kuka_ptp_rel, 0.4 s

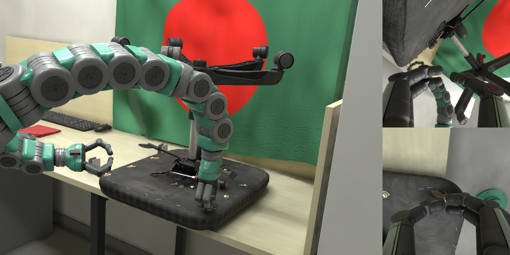R joints 15 19 12 12 -14 24 149, 651 -581 76, 1 -1 -100, -100 2 -1, 0, tips 0 -11 127, 12 7 128, -12 6 130. L joints -9 17 -29 29 5 -30 -101, 681 -235 152, 58 -82 1, 58 42 70, 11, tips 0 15 130, 12 -13 131, -12 -14 131. Camera -406 -931 591, 90 36 -25, 39 -92 7

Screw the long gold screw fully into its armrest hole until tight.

R: GRIP(11.2)
R: SET_thumb({thumb_x 0.0, thumb_y -4.6, thumb_z 0.0})
R: SET_index({index_x 0.0, index_y 5.0, index_z 0.1})
R: SET_middle({middle_x 0.0, middle_y 5.0, middle_z -0.1})
L: GRIP(10.9)
